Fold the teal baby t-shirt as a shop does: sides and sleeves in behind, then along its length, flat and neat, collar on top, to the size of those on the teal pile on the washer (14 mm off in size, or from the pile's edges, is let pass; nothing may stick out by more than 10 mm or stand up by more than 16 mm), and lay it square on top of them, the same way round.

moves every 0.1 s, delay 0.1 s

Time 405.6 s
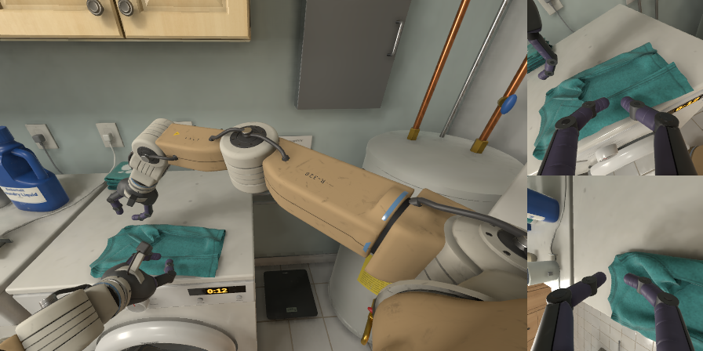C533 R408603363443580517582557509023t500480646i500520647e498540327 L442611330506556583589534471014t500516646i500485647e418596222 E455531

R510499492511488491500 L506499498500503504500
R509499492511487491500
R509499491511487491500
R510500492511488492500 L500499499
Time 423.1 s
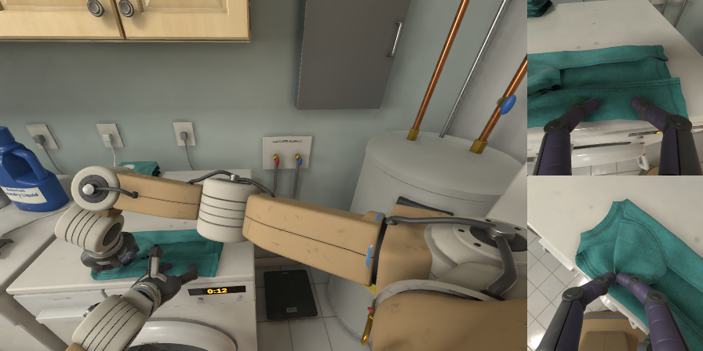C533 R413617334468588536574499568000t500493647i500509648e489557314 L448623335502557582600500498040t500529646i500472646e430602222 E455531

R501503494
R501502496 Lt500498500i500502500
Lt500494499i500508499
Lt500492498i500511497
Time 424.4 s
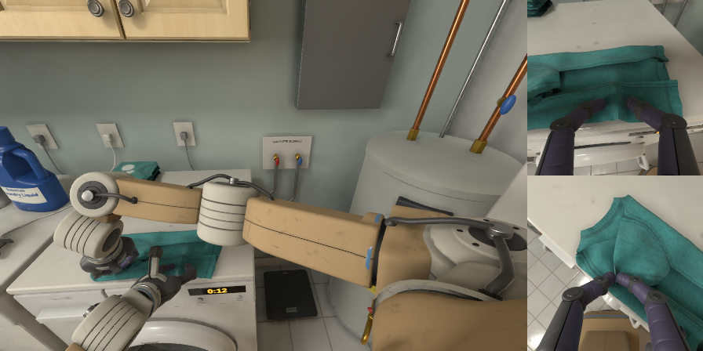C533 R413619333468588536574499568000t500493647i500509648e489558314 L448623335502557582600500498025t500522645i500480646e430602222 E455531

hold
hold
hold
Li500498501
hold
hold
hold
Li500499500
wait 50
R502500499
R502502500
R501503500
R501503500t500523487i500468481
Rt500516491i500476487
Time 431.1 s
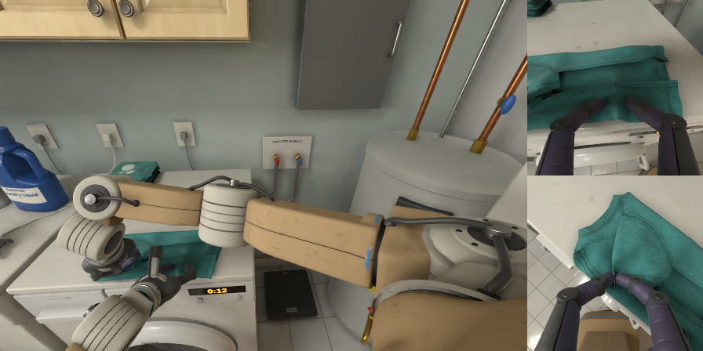C533 R413621333468588536574499568006t500488645i500511646e489559314 L448623335502557582600500498025t500522645i500480646e430602222 E455531

Rt500497501i500504501
hold
Rt500496500i500504500
Rt500496500i500504500
hold
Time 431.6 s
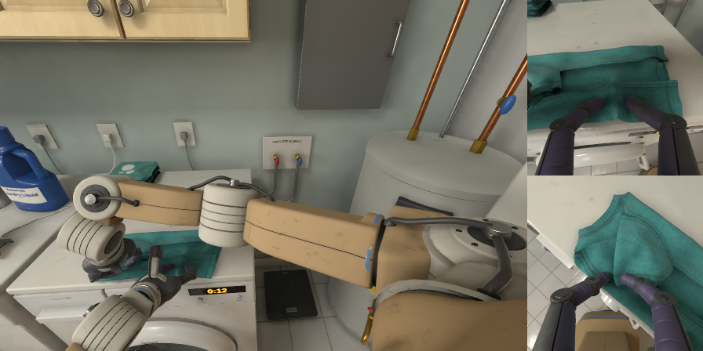C533 R413621333468588536574499568017t500482646i500516646e489559314 L448623335502557582600500498025t500522645i500480646e430602222 E455531

hold
Rt500497500i500504500
R501497499
R501495499t500497500i500504500
R502490499i500502500
R502485500
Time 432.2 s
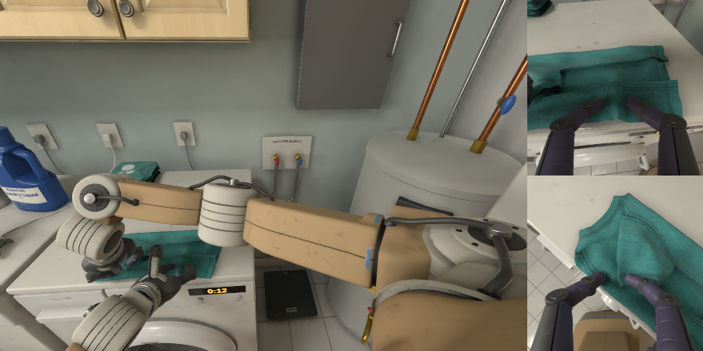C533 R413620333468588536574499568027t500478646i500521647e489559314 L448623335502557582600500498025t500522645i500480646e430602222 E455531

R502484502i500501500
R502485502
R502487504499501501500
R503487506499502501500
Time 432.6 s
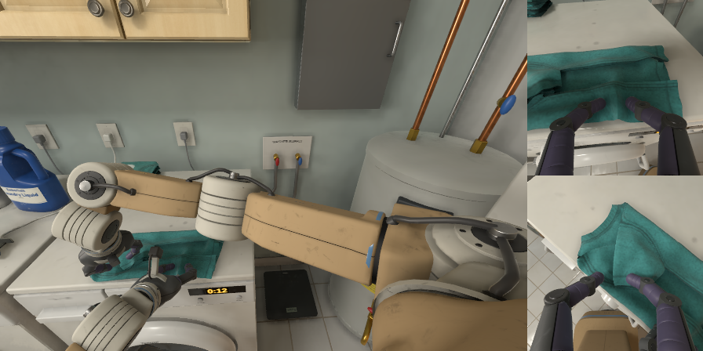C533 R413614334468588536574499568029t500477646i500523647e489555314 L448623335502557582600500498025t500522645i500480646e430602222 E455531

R505488509499503501500
R505489511499503501500
R506490513499503501500
R507491514
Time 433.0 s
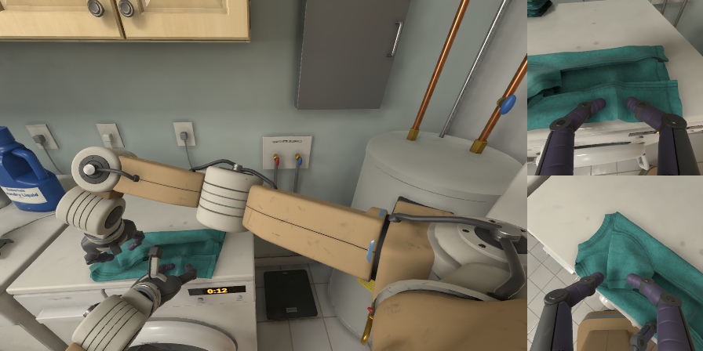C533 R414610338468588535576502565030t500477646i500523647e489553316 L448623335502557582600500498025t500522645i500480646e430602222 E455531

R505495509500502501500
hold
R501499499500500500500
hold
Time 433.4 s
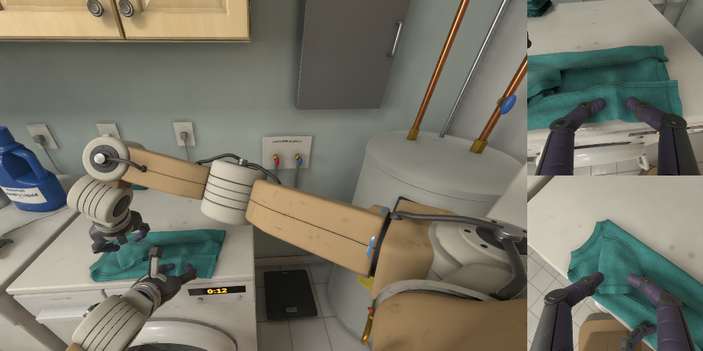C533 R415608342468588536578503563030t500477646i500523647e491552318 L448623335502557582600500498026t500522645i500480646e430602222 E455531

hold
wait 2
R502498498
hold
hold
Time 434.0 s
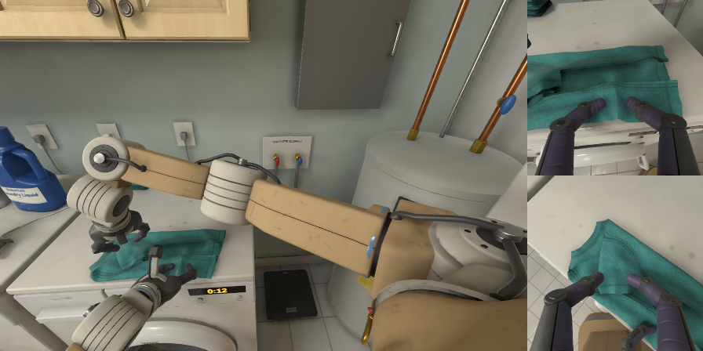C533 R416608342468588536577503563030t500477646i500523647e491551318 L448623335502557582600500498026t500522645i500480646e430602222 E455531

hold
R507493509499502502500 L500496499
R513487520497504504500 L500492500t500501501i500498501
R517485525496505505500 L500489501499500500500
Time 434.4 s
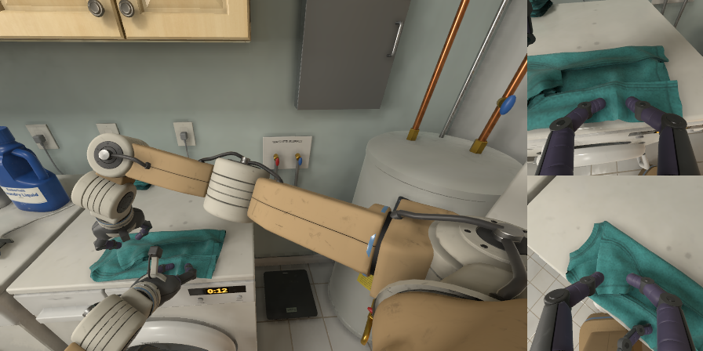C533 R418606346467588535579506561030t500477646i500523647e494551322 L448622335502558582600500498027t500523646i500479646e430602223 E455531

R517486524496505505500e517495520 L500489501i500498500
R518488520497506505500e519490521 L500490500
R519489518497506505500e520490520 L500493500i500499500
R520493514496505505500e522494520 L499495501e496494506
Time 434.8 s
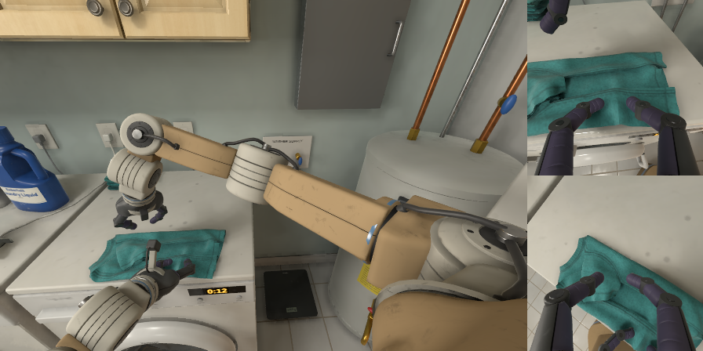C533 R424601354463587534582514555030t500477646i500523647e500549328 L447619335502558581600500498029t500523646i500477646e431601224 E455531

R520495511495505505500e522498518 L498497502499500500500e494492506
R521498508495506505500e524502518 L498498502e495492507
R522499507495507506500e526503517 L498497502499500500500e496492507
R525499506495507506500e530503518 L498497503
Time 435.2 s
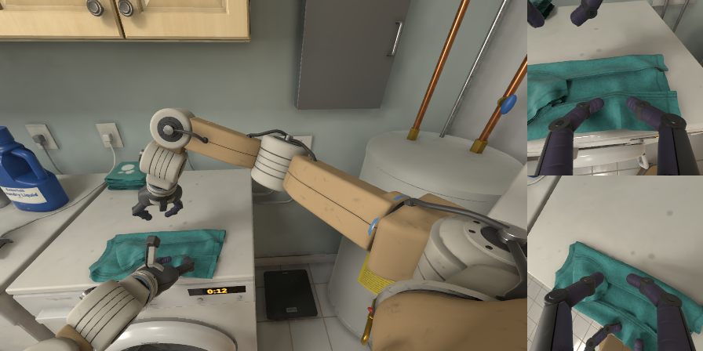C533 R433600359458585531586525545030t500477646i500523647e513549339 L446618336502559580600500498029t500523646i500477646e429598226 E455531

R526499505495506506500e530501516 L497497503499500500500
R526500504495506506500e531502514 L497497503
R526500503495507506500e533501513 L496497504499500500500e497489507
R527500502495507506500e533501511 L497498505e495488509
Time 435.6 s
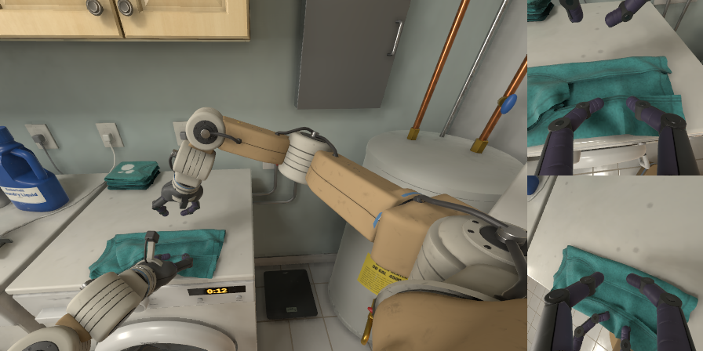C533 R444601361454583530587536535030t500477646i500523647e527550345 L445618339502560580600500498029t500523646i500477646e428596228 E455531

R526501501494507506500e533500509 L496499504499500500500e496490508
R525501499494507506500e533499508 L496497504499500500500e498491508
R525501497495506506500e533499506 L496497504499500500500
R525502495495506506500e533498504 L496498504499500500500
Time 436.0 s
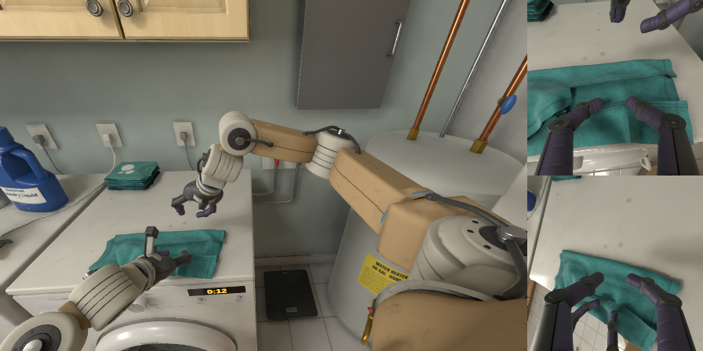C533 R454602361449581529586546524030t500477646i500523647e541549348 L443617341502562579600500498029t500523646i500477646e427593231 E455531

R525503494495507506500e533502503 L496498504499500500500
R525504492495507506500 L496498503499500500500e498490507
R526506490494506506500 L496499503
R525506489495506506500 L496498503
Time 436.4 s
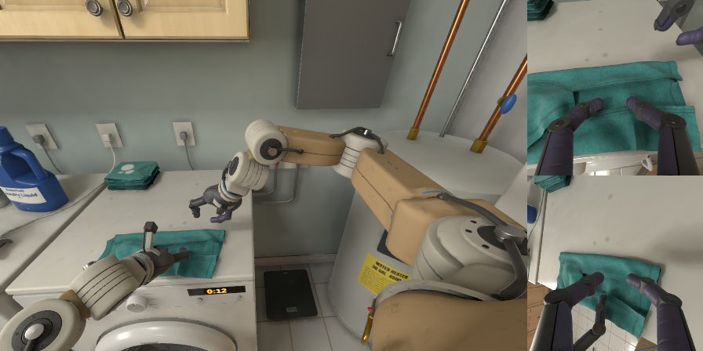C533 R463604359445579529583554513030t500477646i500523647e552550349 L442617343502563578600500498029t500523646i500477646e426591233 E455531

R524508488495507506500t500501500i500498500 L497499502
R521508487495507506500i500499500 L497500502
R519509487495506506500 L496501502e497492505
R514509487495506506500 L496501502e496491506
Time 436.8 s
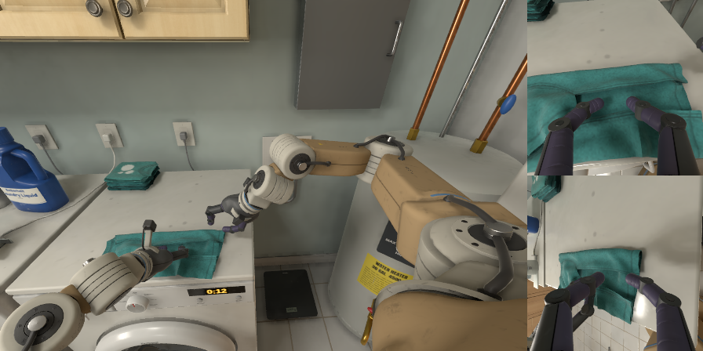C533 R473608354440575529578562499028t500478646i500522647e567554347 L440618345502563578600500498029t500523646i500477646e426588234 E455531

R510510486495506506500i500499500 L496502502e496491506
R506511483496505505500 L497503502e499493505
R503512479497504504500t500501500 L496502502e501495504
R501513475497504504500 L496503502
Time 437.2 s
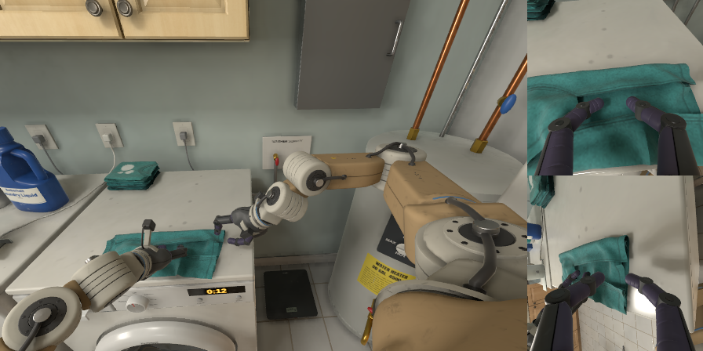C533 R476612349437572529573567491027t500478646i500521647e572557345 L439619346501563578600500498029t500523646i500477646e424586235 E455531

R500514474497504504500 L497503501
R500508483 L498501500
R500502491
hold
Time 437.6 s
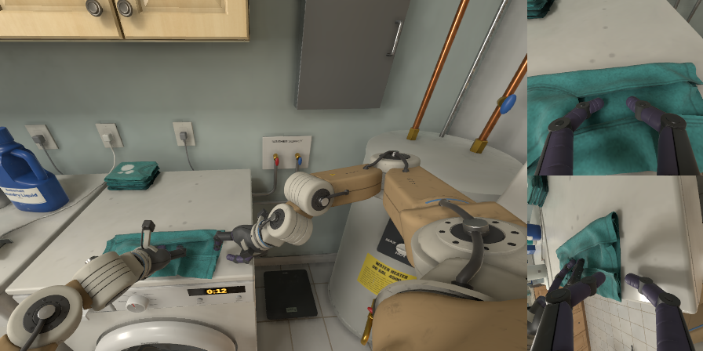C533 R476617341436571530570570485026t500479646i500521647e571561344 L438621348502563578600500498029t500523646i500477646e425585236 E455531

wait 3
R499498499
R498498499 L500499497
hold
hold
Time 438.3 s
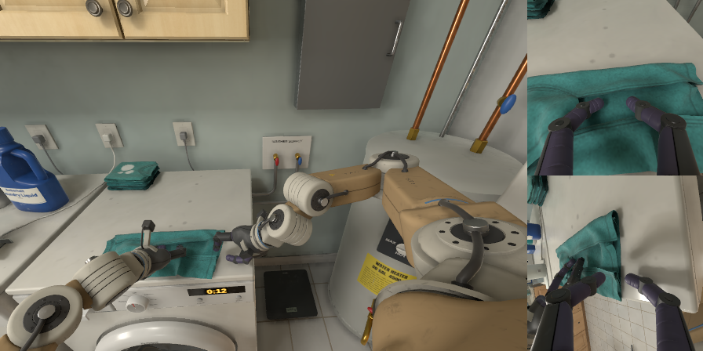C533 R476617341436571529570570485026t500479646i500521647e570561345 L438621347502563578600500498029t500523646i500477646e425585236 E455531

hold
R494498504 L500500499
R489498509 L500501499
R486498510 L500501498
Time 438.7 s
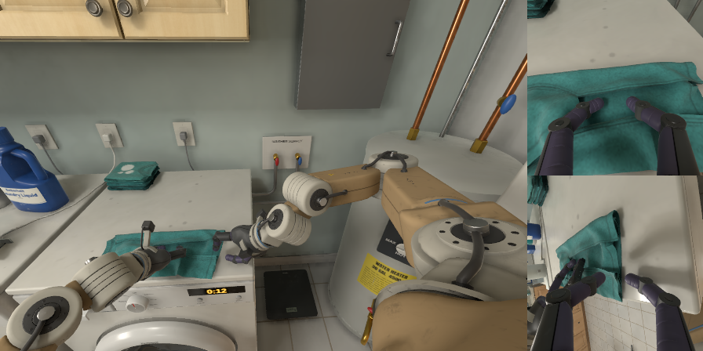C533 R475617342436571530570570485026t500479646i500521647e570561345 L438621347502563578600500498029t500523646i500477646e425585236 E455531

R485499508 L500501498t500502500i500498500
R486500506 L500501498
R489501503 L500501498t500503500i500497500
R493501500
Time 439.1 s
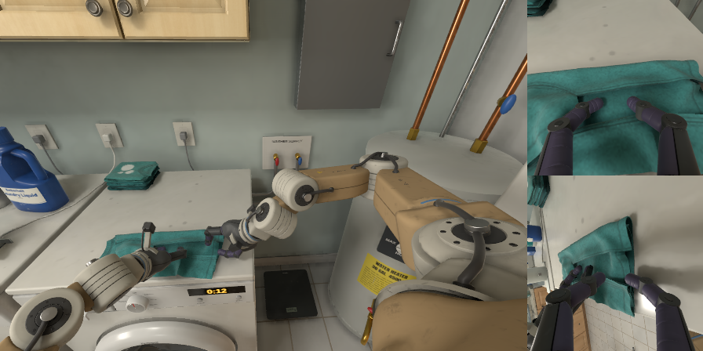C533 R469618346436571529570570485026t500479646i500521647e565563346 L438623347502563578600500498033t500525646i500476647e425586236 E455531

R495501497 L500499498
R497500494
R499499491
R500499490
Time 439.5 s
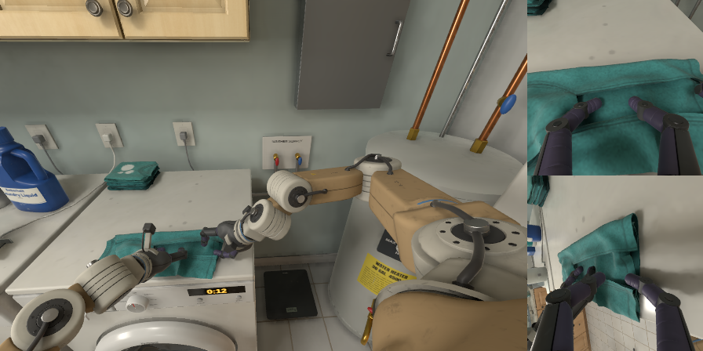C533 R467619346436571529570570485026t500479646i500521647e563564346 L438623347502563578600500498035t500526646i500474647e425586235 E455531

R500499490
R500498490
R500497492
R500498495
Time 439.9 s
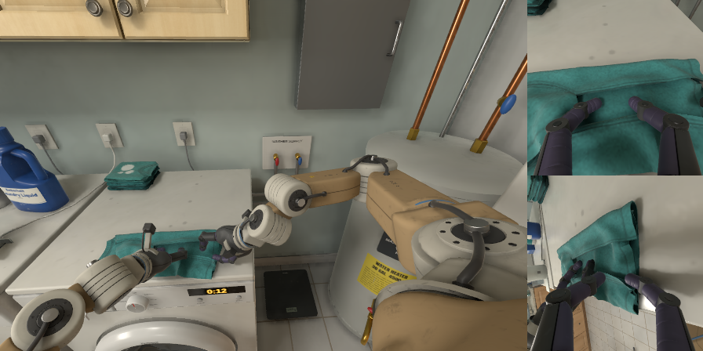C533 R467619342436571530570570485026t500479646i500521647e561564346 L438623347502563578600500498036t500526646i500474647e425586235 E455531

hold
hold
hold
R500498498501494499500
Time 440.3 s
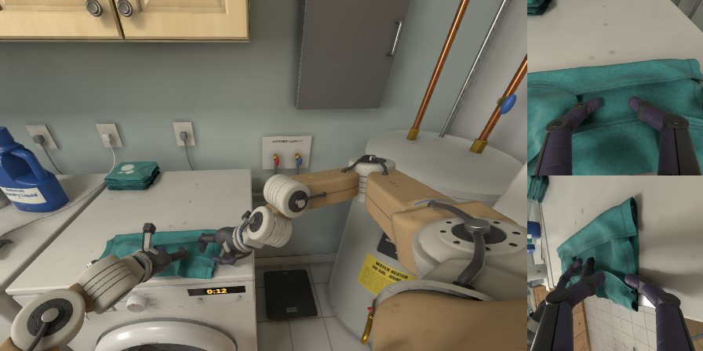C533 R467619341436571530570570485026t500479646i500521647e561564346 L438623347502563578600500498036t500526646i500474647e425586236 E455531

R500497497502488499500
R501498498503486498500
R501498498502486498500
R500498498502486498500
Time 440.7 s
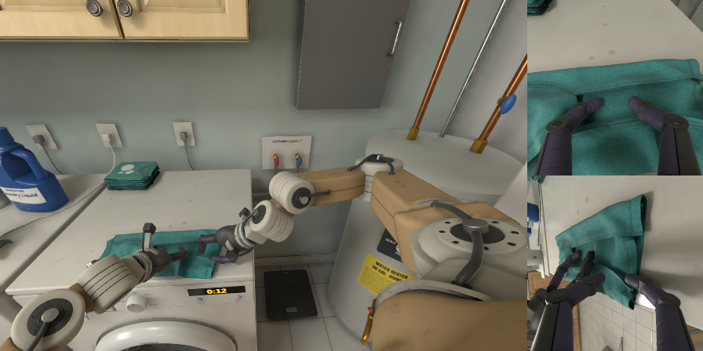C533 R467619341433572520573568501026t500479646i500521647e565563346 L438623347502563578600500498036t500526646i500474647e425586236 E455531

R500498497502486499500
R501498497503486499500
R501498497502486498500
R500498498502486498500
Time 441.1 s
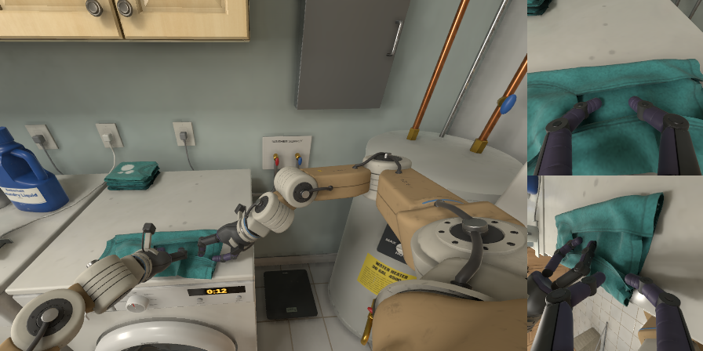C533 R467619340432573509573566518026t500479646i500521647e568562345 L438623347502563578600500498036t500526646i500474647e425586235 E455531

R500499498502486498500
R501499498503486498500
R501498498503486498500t500499500
R500498498502486498500
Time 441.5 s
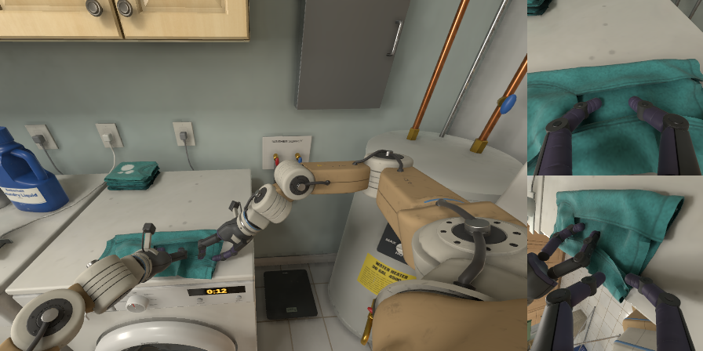C533 R467619339433575499570563532026t500479646i500521647e568561345 L438623347502563578600500498036t500526646i500474647e425586235 E455531

R500498498502486498500
R500499498502486498500
R500498498502486498500
R500498497503486498500
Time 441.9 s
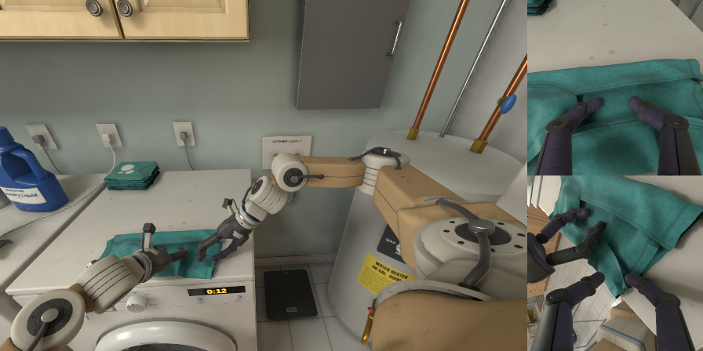C533 R467619338437576488564560548027t500478646i500521647e566560346 L438623347502563578600500498036t500526646i500474647e425586235 E455531

R500498497503486498500
R500499497502486498500
R500499498502486498500
R500499498504488498500
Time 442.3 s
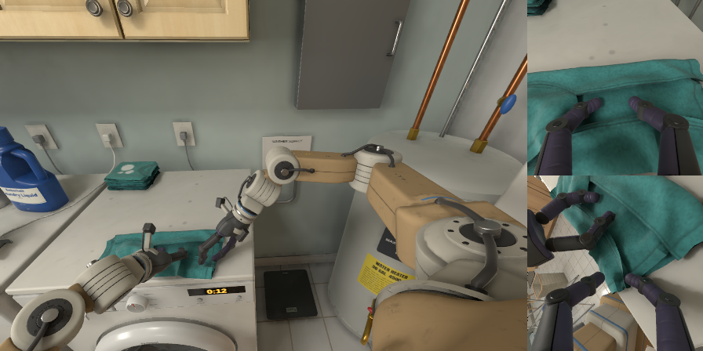C533 R467619338443579477552557564027t500478646i500521647e561559347 L438623347502563578600500498036t500526646i500474647e425586235 E455531

R500499497507489498500
R500498497510491498500
R500499496512493497500e490491502
R501499496513494497500 L500499498
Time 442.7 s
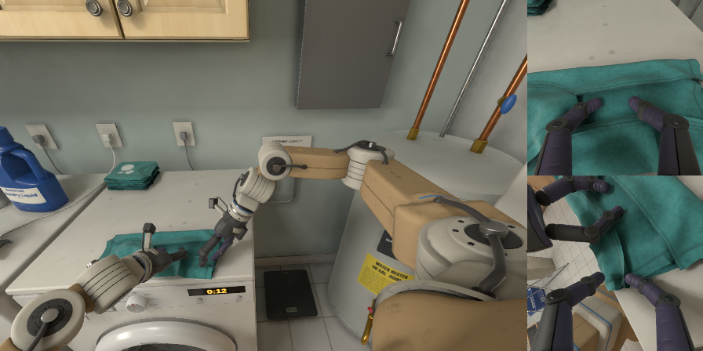C533 R467619337448583478545548575027t500478646i500521647e558557348 L438623347502563578600500498036t500526646i500474647e425586235 E455531

R501499496513494497500t500501500i500499500
R500500497513494498500
R500501497513495498500
R500501496513495498500
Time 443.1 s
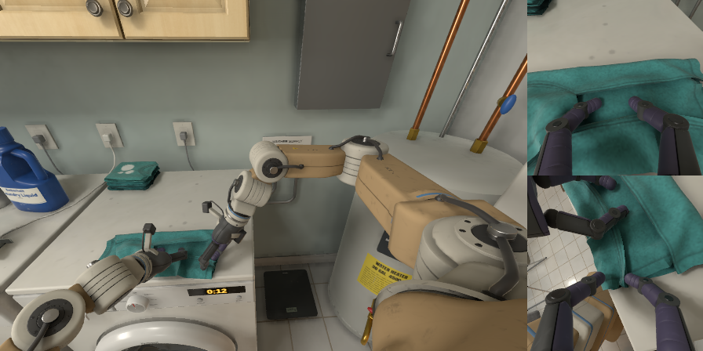C533 R468620337453588491539529587025t500479646i500520646e553554349 L438623347502563578600500498036t500526646i500474646e425586235 E455531

R501500496513494497500
R501500496513494497500
R500500496512495498500
R500500497508497499500
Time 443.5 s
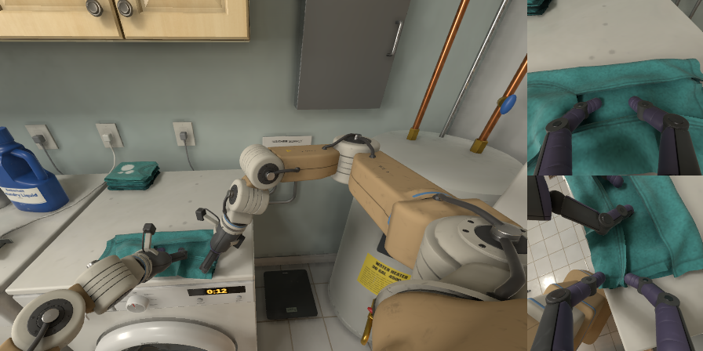C533 R468621336456590504532511594025t500479646i500520646e549553349 L438623347502563578600500498036t500526646i500474646e425586235 E455531

hold
hold
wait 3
R501499498
hold
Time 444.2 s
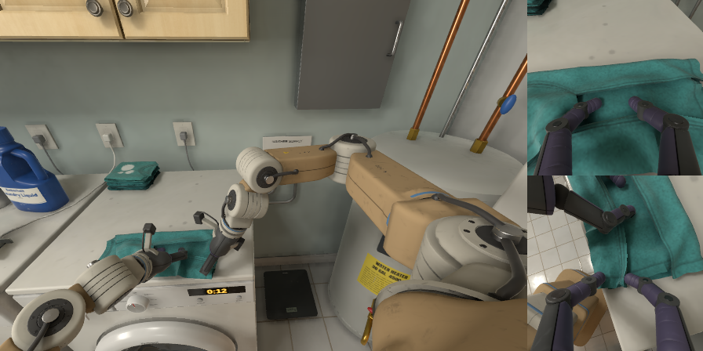C533 R468621336457590506531509595025t500479646i500520646e548553349 L438623347502563578600500498036t500526646i500474646e425586235 E455531

hold
hold
R500499499501500499500
R499500499503501499500
R499499501504501499500
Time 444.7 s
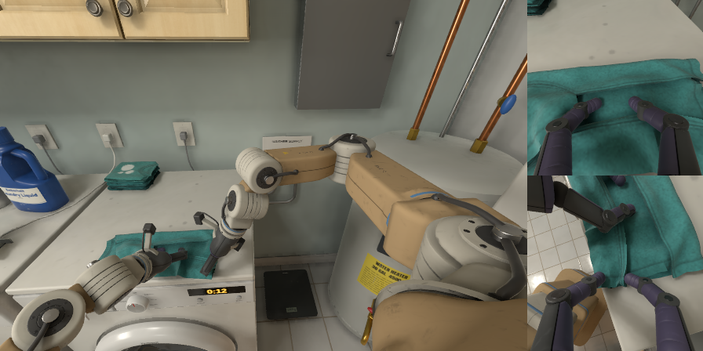C533 R468622336457590508532507594025t500479646i500520646e547553349 L438623347502563578600500498036t500526646i500474646e425586235 E455531

R500499502504501499500
R500498503504501499500
R500498503503501499500
R499497504503500499500
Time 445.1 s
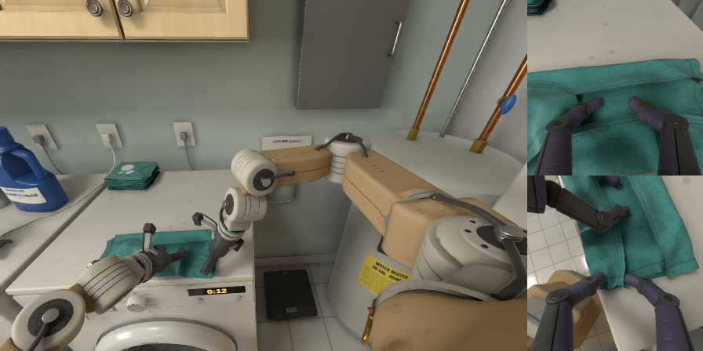C533 R468622338459590512533502594025t500479646i500520646e545553349 L438623347502563578600500498036t500526646i500474646e425586235 E455531

R500498504e498495500
R500498503e499492500
R500498502e500494500
R500498501
